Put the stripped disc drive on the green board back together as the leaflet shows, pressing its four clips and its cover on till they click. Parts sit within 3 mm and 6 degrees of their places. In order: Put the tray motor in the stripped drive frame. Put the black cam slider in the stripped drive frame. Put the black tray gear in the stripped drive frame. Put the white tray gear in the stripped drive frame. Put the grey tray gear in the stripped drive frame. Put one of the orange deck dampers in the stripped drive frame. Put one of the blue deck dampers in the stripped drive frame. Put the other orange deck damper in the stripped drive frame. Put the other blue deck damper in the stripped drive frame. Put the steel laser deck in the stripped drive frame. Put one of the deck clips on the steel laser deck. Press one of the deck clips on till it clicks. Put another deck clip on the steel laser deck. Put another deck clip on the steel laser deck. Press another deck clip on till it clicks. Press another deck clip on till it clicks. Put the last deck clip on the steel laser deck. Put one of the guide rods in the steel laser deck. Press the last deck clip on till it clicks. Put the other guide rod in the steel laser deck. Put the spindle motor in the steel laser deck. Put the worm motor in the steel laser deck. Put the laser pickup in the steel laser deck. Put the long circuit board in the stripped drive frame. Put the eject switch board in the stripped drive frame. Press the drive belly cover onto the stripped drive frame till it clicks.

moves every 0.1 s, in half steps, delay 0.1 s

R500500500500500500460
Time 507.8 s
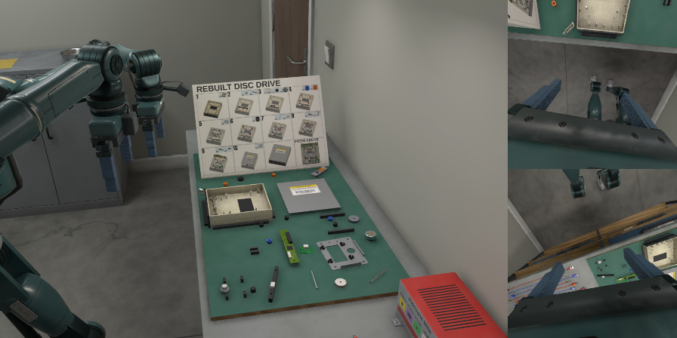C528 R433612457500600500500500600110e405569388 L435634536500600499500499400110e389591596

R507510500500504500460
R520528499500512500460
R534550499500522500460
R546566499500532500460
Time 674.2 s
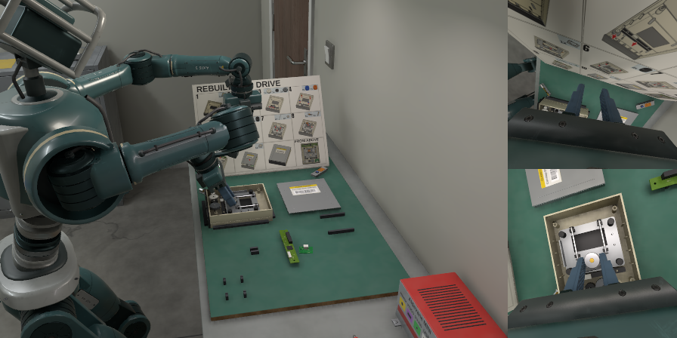C528 R482680540542590510514504401027e490598475 L491654597500600500597500523030e415601601

R499498497492500497500
R500502500488500497500
R499504502487500498500
R499508502491500499500
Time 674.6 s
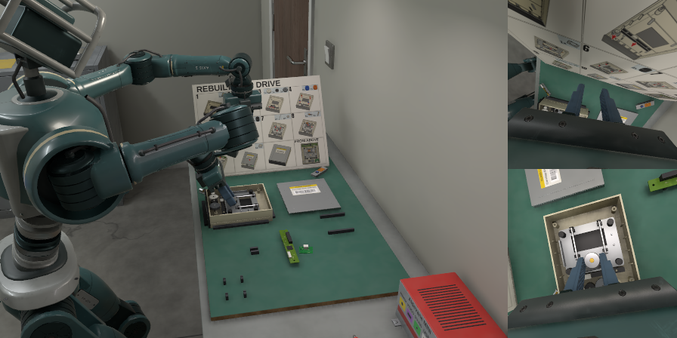C528 R481680540543590507515501401027e489598476 L491654597500600500597500523030e415601601

R499512502
R500512500
hold
R500510500503500502500e502498497
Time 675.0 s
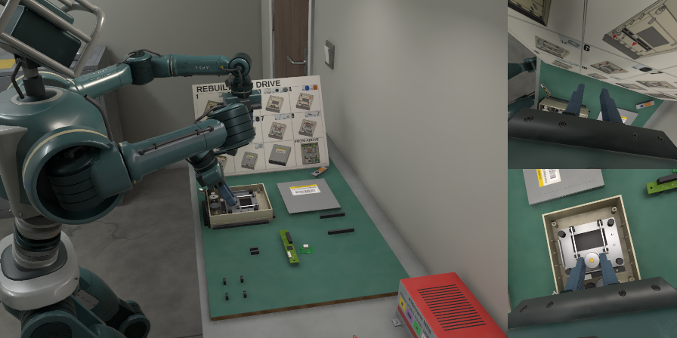C528 R481681540544590504514497401027e488598478 L491654597501600500597500523030e415601601

R500506500508500503500
hold
hold
hold
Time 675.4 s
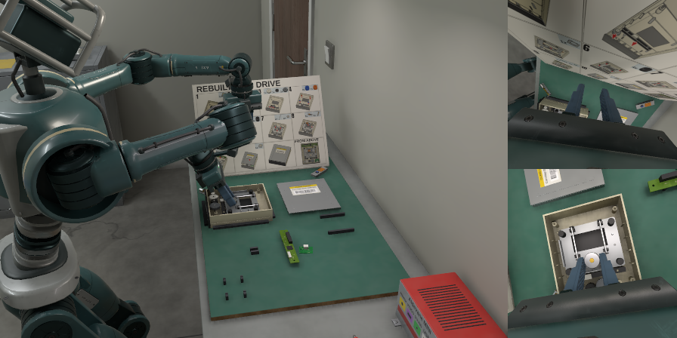C528 R481681540544590506514500401027e488598477 L491654597500600500597500523030e415600601

hold
R500502500502500501510
R500502500502500501504
R500500500500500500500
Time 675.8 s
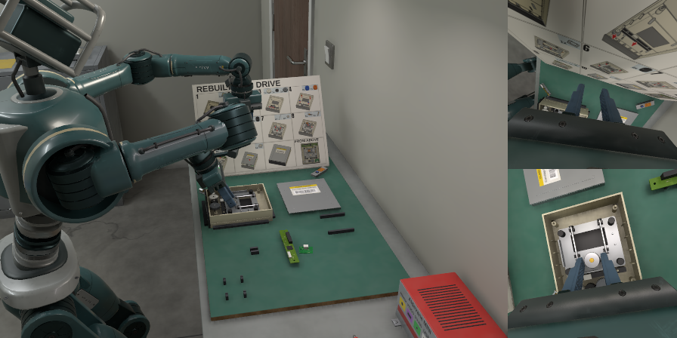C528 R481681540543590507514501401031e488598477 L491654597500600500597500523030e415600601

hold
hold
hold
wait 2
R500478500
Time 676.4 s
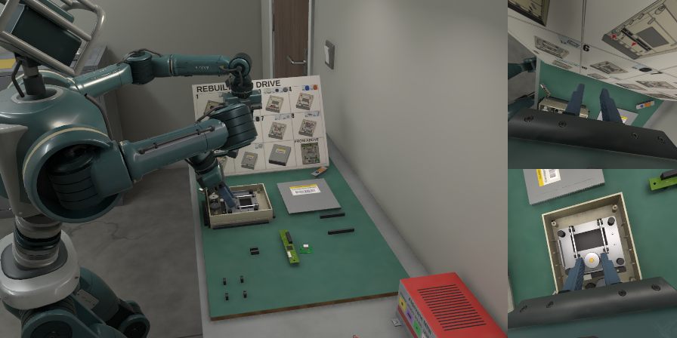C528 R481681540543590507514501401031e488598477 L491654597500600500597500523030e415600601

R499456502499502502500
R493454507498512506500
R487468516500522512479
R479482525499530516500
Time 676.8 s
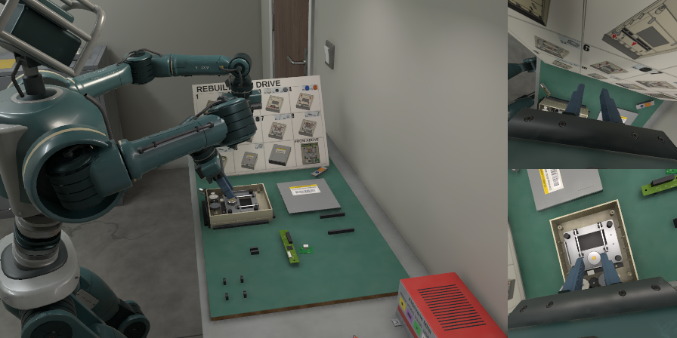C528 R480674541541591504509500400031e488595476 L491654597500600500597500523030e415600601

R476490530501532517500
R472496532501532517500
R471500534502532518500
R470504535503532517500
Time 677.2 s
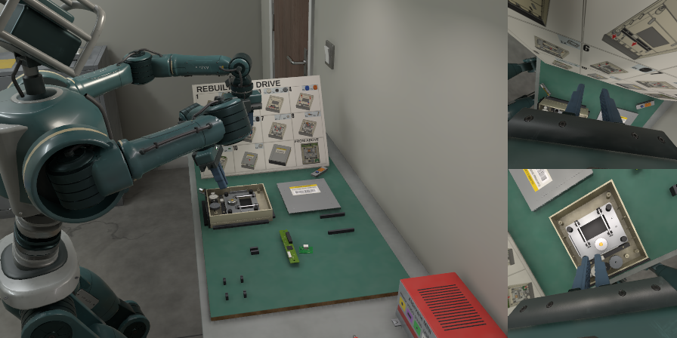C528 R475672547529595496486500401010e486597482 L491654597500600500597500523030e415600601

R471506534503532517500
R471506534506532516500
R471506534506532516500
R472506532506532516500
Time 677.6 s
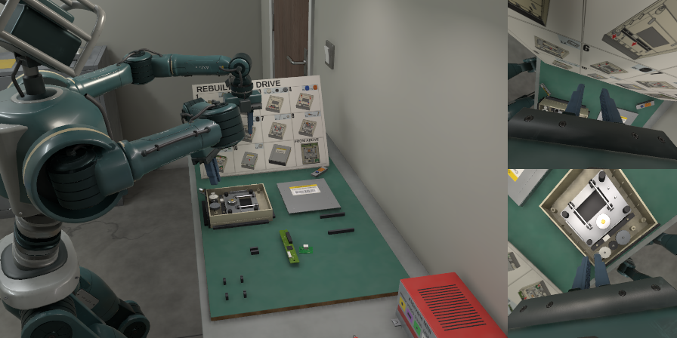C528 R469673554516598494463500407010e482601488 L491654597500600500597500523030e415600601

R472508532509532515500
R475512531510530514500
R478516526508528513500
R482514520508522510500
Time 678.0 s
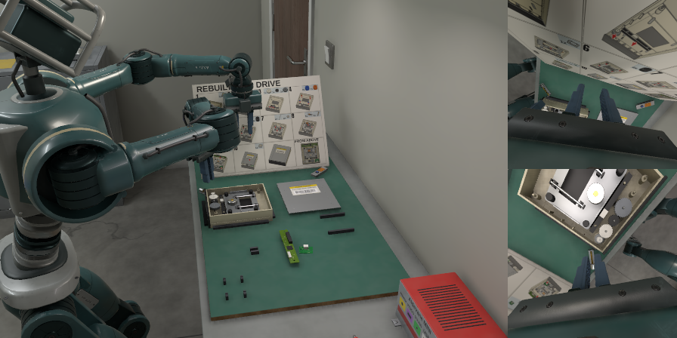C528 R463675561504600497443500418010e480605491 L491654597500600500597500523030e415600601

R488512514506516506500
R496508507502508504500
hold
R500500500
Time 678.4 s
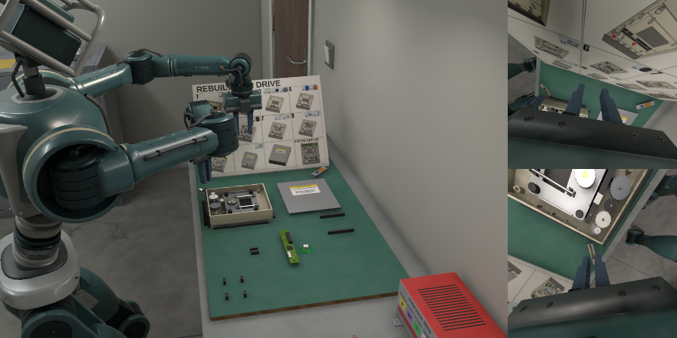C528 R461677563500600500435499424010e479608492 L491654597500600500597500523030e415600601

hold
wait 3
R500514500
R500530500
R500540500
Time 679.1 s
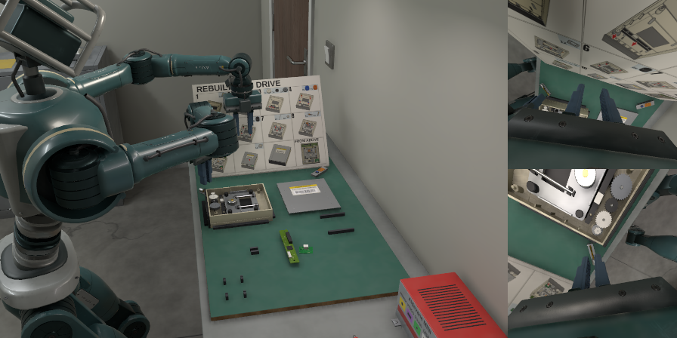C528 R461679563500600500435499424010e479609492 L491654597500600500597500523030e415600601

R501538503503500499500
R501532503
R500526500
R500514500
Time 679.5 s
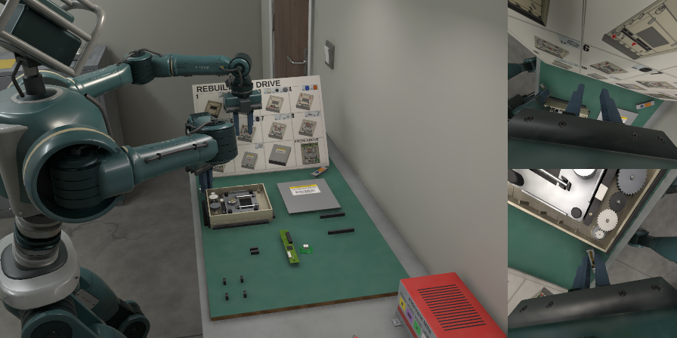C528 R461686564500600501435500424010e478613492 L491654597500600500597500523030e415600601

hold
hold
R500500500500500500490
hold
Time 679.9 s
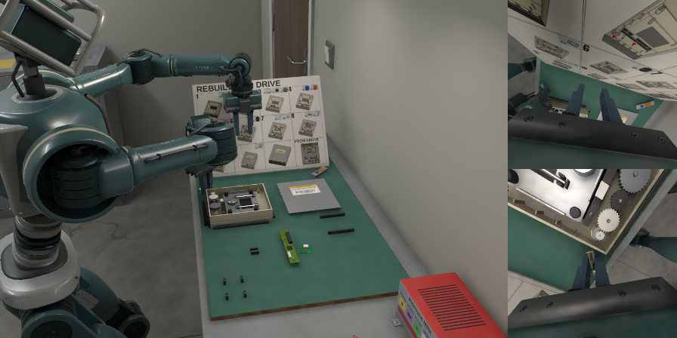C528 R461687564500600501435501424008e478614492 L491654597500600500597500523030e415600601

hold
hold
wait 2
R500482500
R500462500
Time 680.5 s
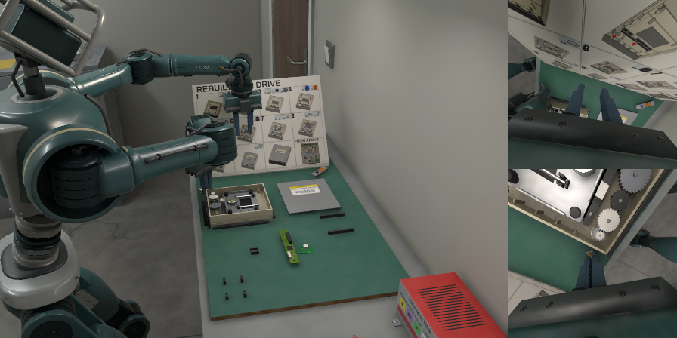C528 R461687564500600501435501424002e478614492 L491654597500600500597500523030e415600601

R500448500
R500448500500498500500
R500462500500488500500
R499476502499478502500
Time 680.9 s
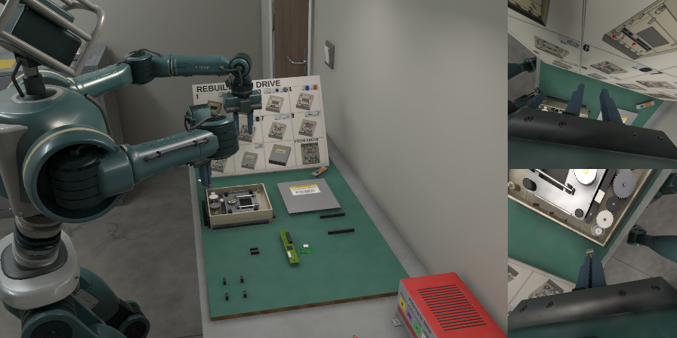C528 R461678563500600501436501423002e479609492 L491654597500600500597500523030e415600601

R499488502497472501500
R499490504500470500500
R501492506501472498500
R501494506500476500500
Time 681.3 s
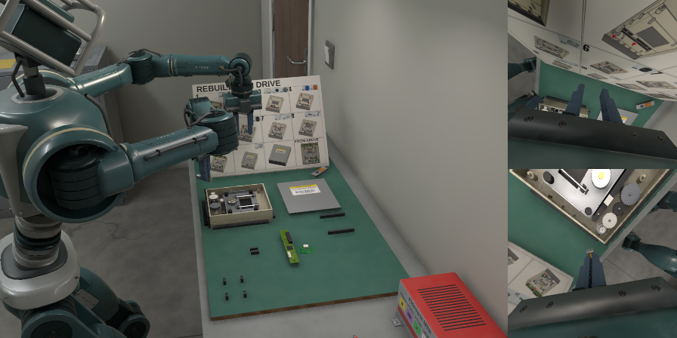C528 R461675564499600500451500413002e479607492 L491654597500600500597500523030e415600601

R501496506500482500500
R499498504500486500500
hold
R500500500
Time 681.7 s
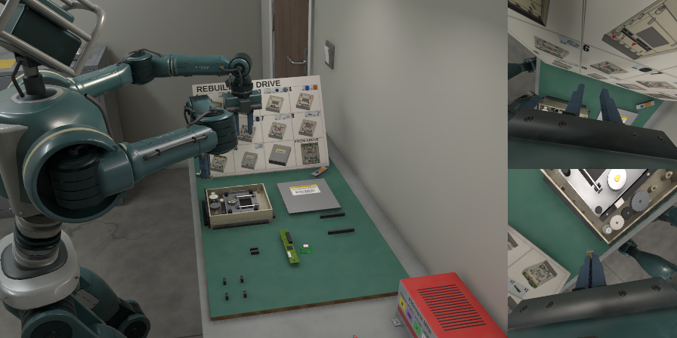C528 R461674565500600500463500407002e479607493 L491654597500600500597500523030e415600601

R501500498500500500500
hold
R500500500
B500501493
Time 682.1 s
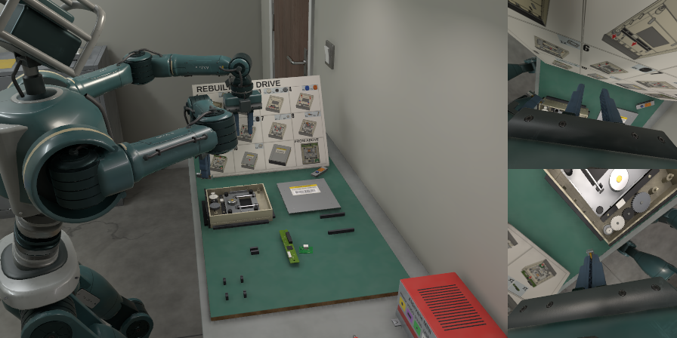C528 R461674565500600500465500406002e479607493 L491654597500600500597500523030e415600601

B500503480
B501506464
B501509451
B501510440
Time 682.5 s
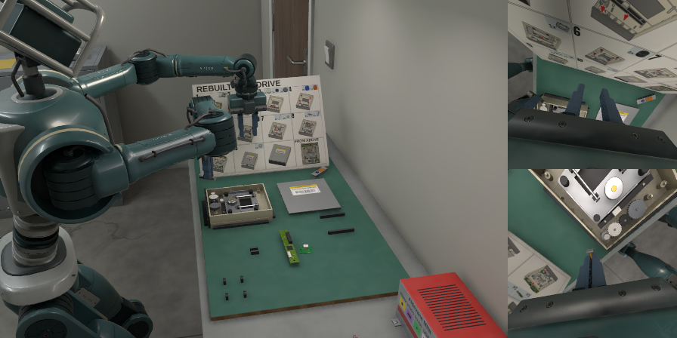C528 R465673562500600500460500408002e478607489 L496654592500600500598500518030e421600600

B501511432
B502512426
B502513424
B502512426
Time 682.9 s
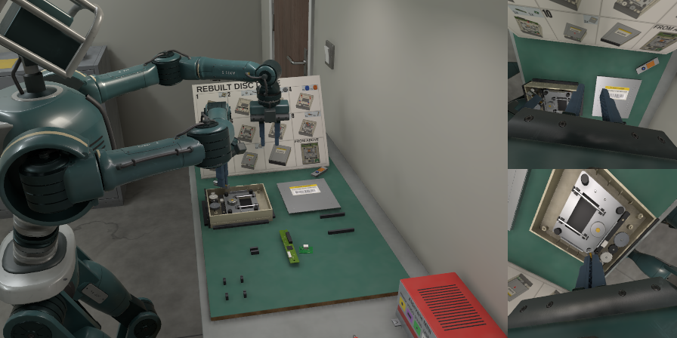C528 R476673549500600501443500418002e475607474 L512654573500600500600500499030e440600595

B502511430
B501510438
B501509448
B501507461
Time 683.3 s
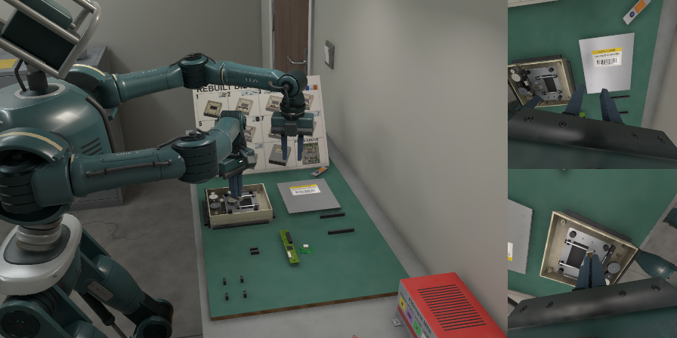C528 R486674532500600501428500431002e469607460 L526654549500600500598500478030e460600585

B501504474
hold
hold
hold
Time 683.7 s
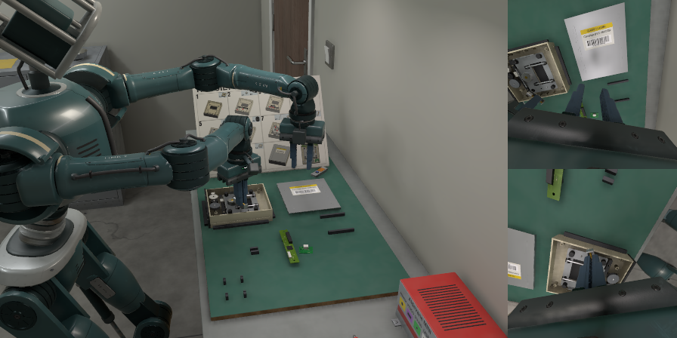C528 R488674525500600501422500437002e466607455 L530654538500600500595500470030e467600580

hold
hold
hold
R501500503500492500500 L507508519503504499500
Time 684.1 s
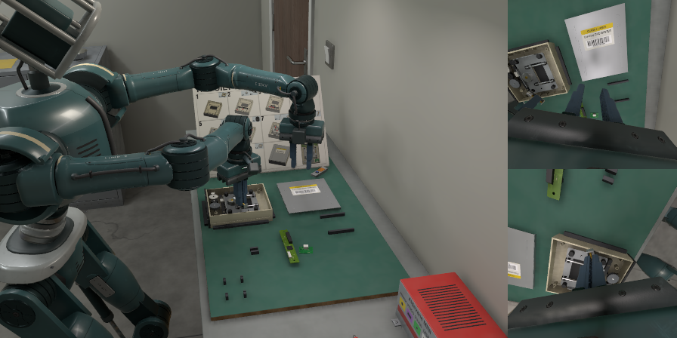C528 R488674526500600500422500437002e466607455 L530654539500600500596500471030e467600580

R502500504500484500500 L514518540507510497500
R501500506500474500500 L525530564509514497500
R503500507500468500500 L531536577512518496500
R505502508500466500500 L534540587513520494500
